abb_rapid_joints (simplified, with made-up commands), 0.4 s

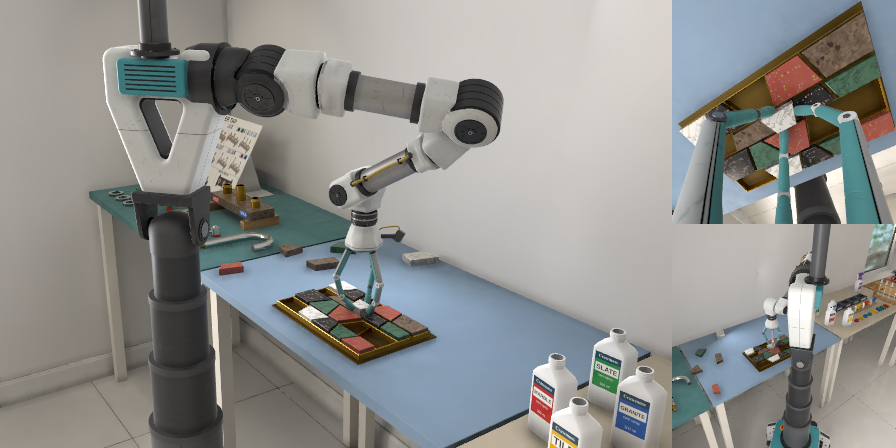R joints 26 87 -84 140 38 -60 -101, 240 -352 39, 0 0 -100, -98 19 0, 33, tips 0 -22 199, 20 11 199, -22 12 199. Torso joints 490. Base. Camera -1282 -682 752, 92 24 -31, 25 -97 0
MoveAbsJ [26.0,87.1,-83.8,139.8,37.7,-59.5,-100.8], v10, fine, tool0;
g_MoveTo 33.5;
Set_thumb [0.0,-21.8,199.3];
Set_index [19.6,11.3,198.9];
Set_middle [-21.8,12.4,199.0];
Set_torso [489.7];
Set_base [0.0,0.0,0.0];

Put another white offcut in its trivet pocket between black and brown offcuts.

MoveAbsJ [25.9,86.9,-83.8,139.4,37.5,-59.3,-100.8], v10, fine, tool0;
g_MoveTo 19.7;
Set_thumb [0.0,-18.8,198.6];
Set_index [16.4,9.5,198.5];
Set_middle [-18.0,9.2,198.1];
Set_base [0.0,0.2,0.0];
